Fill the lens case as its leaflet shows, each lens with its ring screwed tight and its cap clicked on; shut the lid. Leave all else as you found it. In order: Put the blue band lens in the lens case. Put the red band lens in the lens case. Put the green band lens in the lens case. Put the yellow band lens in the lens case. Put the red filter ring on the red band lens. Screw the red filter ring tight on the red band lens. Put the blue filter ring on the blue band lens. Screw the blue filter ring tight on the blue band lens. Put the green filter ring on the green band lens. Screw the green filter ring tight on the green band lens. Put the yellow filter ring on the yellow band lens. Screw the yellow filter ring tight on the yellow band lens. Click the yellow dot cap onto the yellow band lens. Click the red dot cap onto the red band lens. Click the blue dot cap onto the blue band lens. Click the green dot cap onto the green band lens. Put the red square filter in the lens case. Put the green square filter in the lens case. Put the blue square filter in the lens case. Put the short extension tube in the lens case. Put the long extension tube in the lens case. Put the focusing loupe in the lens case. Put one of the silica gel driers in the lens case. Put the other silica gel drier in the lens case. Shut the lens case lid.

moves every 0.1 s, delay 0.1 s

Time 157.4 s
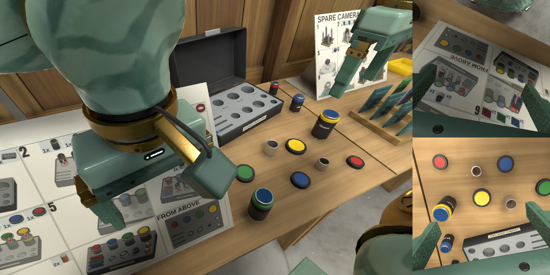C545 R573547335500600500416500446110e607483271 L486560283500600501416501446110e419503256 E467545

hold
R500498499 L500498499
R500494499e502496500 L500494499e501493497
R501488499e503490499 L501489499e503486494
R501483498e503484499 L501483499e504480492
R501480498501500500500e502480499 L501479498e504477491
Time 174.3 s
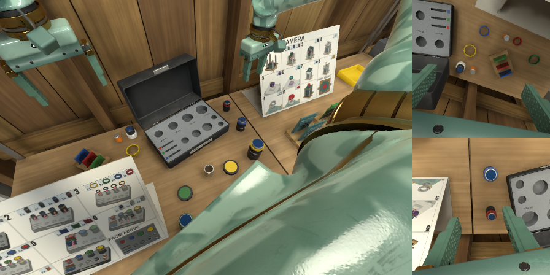C555 R544602384501600495418498443054e588518337 L429569331500600500416500446110e417532262 E458555

R516510475496502499500e534547484
R506513477e525553486
R496513481500499499500e514555488
R486510485502497500500e505554492
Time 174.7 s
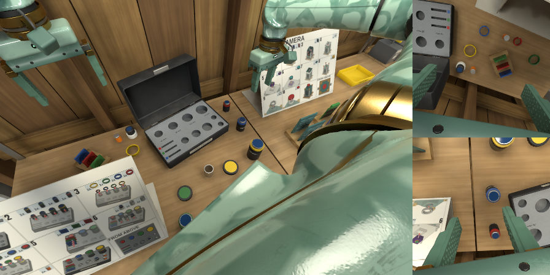C555 R547607375501600492417497444054e599540331 L429569331500600500416500446110e417532262 E458555

R479507490504496501500e496550496
R478504494505496501500e491542498
R479501497505497501500e489533500
R485499499504498501500e491520501
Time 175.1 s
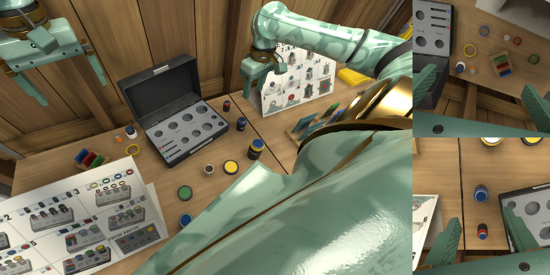C555 R538609372500600498420499440054e596557330 L429569331500600500416500446110e417532262 E458555

R492499500e496510500
Re498504500
hold
hold
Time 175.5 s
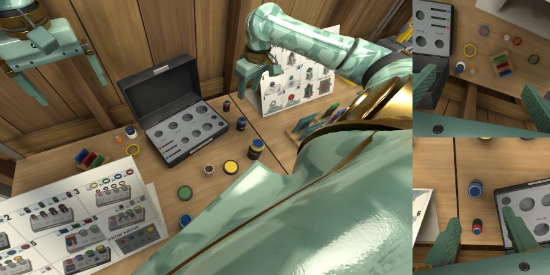C555 R536609372500600500421500439054e595560330 L429569331500600500416500446110e417532262 E458555

R502511500 L495502486
R504524501500500500506 L489504472500501500500
R505538501e496529489 L481507455500502500500
R507545502e494534486 L478508445500503499500
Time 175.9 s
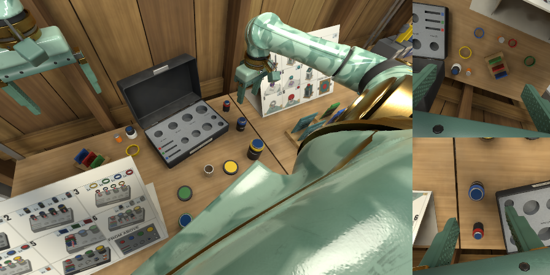C555 R538618373500600499421500439060e594566328 L425571321500600501415500447110e405535254 E458555

R507545502e493533485 L476509439499503499500
R505538502e493527487 L476509438499503500500
R503527501 L476509438498503500500
R501518500 L477509438498503499500
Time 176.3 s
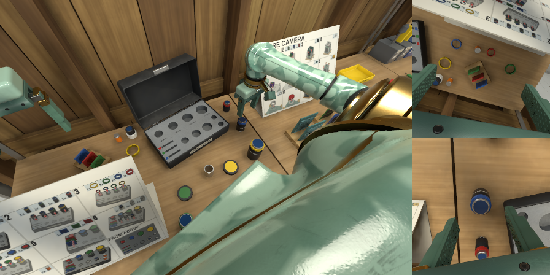C555 R540634374500600499421499439060e591578323 L415575296499600501413500451110e387539232 E458555

R500508500 L477509439498503499500e475509441
L477509439499503499500e481511440
R500499500501500500500 L476509438499503500500e486510437
L476509439499503500500e491508435
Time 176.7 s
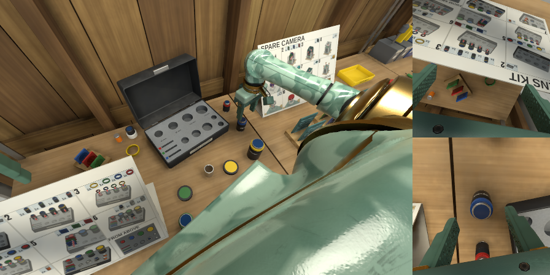C555 R540636374500600500421500439060e591579322 L405579271500600501411500455110e378543207 E458555

L479508445e497506441
L482507452498502500500
L487505465
L492504477499501500500
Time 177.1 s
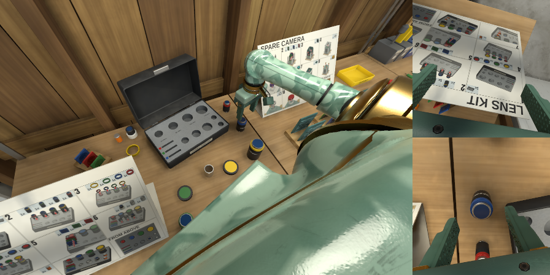C555 R540636374500600500421500439060e591579322 L398582252500600500409500458110e378545185 E458555

L496501489
R500500500 L498500496
hold
hold
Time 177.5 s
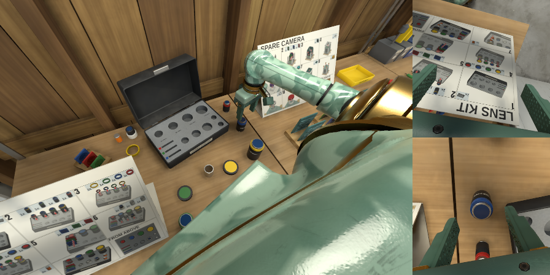C555 R540636374500600500421500439060e591579322 L396583249500600500409500458110e378545182 E458555

R498513504
R496527507
R497534506
R498532503
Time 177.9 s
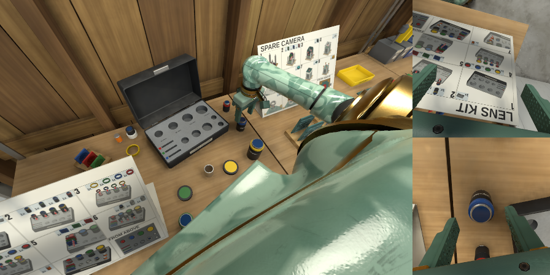C555 R539645376500600500421500439060e586584321 L396583249500600500409500458110e378545182 E458555

R500526501
R500520500
R501511500e496508495
hold
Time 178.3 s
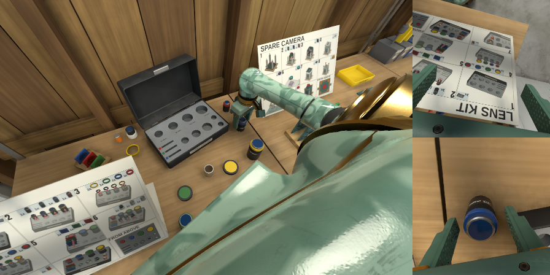C555 R539654376500600500421500439060e583589320 L396582249500600500409500458110e378545182 E458555

hold
R500500499500500500460
R500500499500500500460
R500500500500500500460
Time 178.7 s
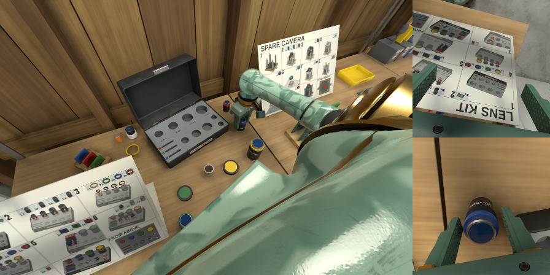C555 R539654376500600500421500439037e583589319 L396582249500600500409500458110e378545182 E458555

R500499500500500500490
R500499500500500500490
R500499500500500500490
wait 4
R500489500
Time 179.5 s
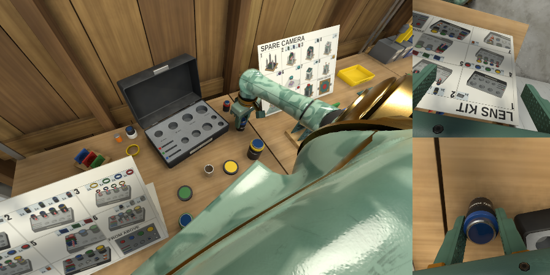C555 R539654376500600500421500439037e583589320 L396582249500600500409500458110e378545182 E458555

R498477500500498500500
R489465501500493500500
R478459501500488500500
R466458501500487500500
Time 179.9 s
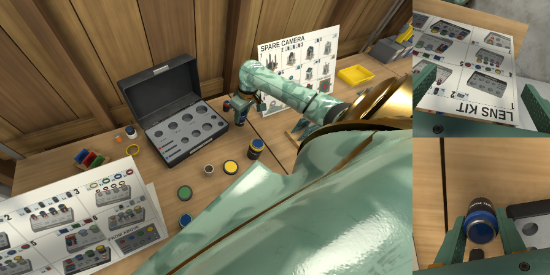C555 R534642377500600500427500432037e584584324 L396582249500600500409500458110e378545182 E458555

R456463499500489500500
R449470498500492500500e465500521
R443475497500495500500e457503519
R439480496e451503518
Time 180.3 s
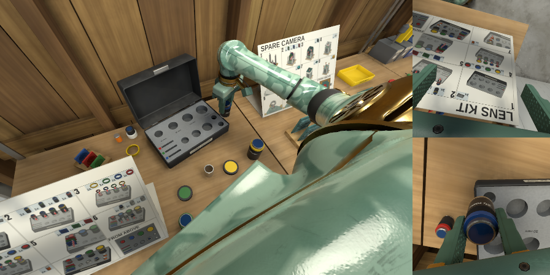C555 R514629376500600500436500423037e571583332 L396582249499600500409499458110e378545182 E458555

R439484495e449501515
R439488495500501501500e447501511
R438493495500504501500e444501506
R439505495500508501500
